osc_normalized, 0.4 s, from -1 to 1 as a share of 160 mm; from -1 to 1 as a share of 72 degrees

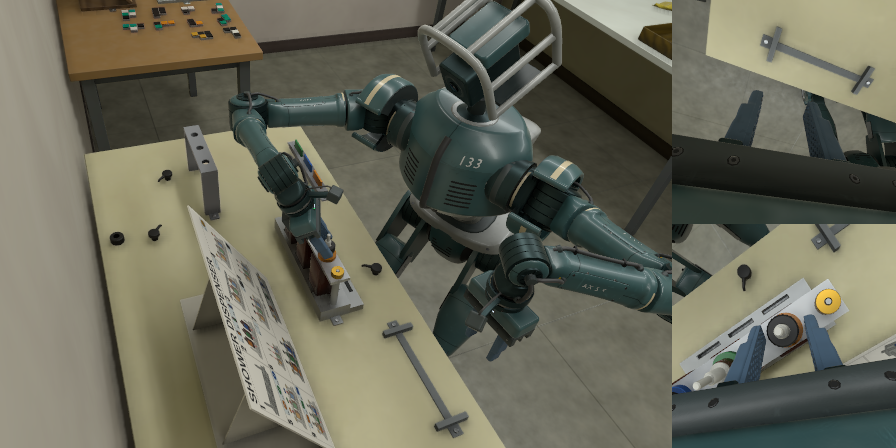R 377 -86 165, -34 36 -87, 73 69 0, 42. L 400 291 231, 0 -1 -100, -30 -95 0, 44. Base. Camera 1009 407 995, -58 -43 -69, -67 74 9

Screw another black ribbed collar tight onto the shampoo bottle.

[-0.005, 0.008, -0.006, -0.125, -0.138, 0.103, 0.24, 0.000, 0.000, 0.000, 0.000, 0.000, 0.000, 0.21, 0.000, 0.000, 0.000]
